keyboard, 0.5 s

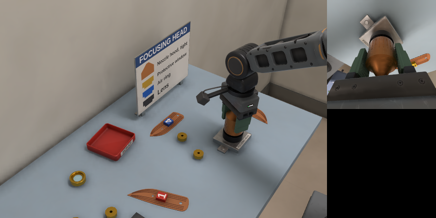R 193 681 770, -1 100 -1, -42 0 91, 52. Camera 753, 0 64 77, 100 0 0

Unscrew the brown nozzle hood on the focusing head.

> i1 q64 x10
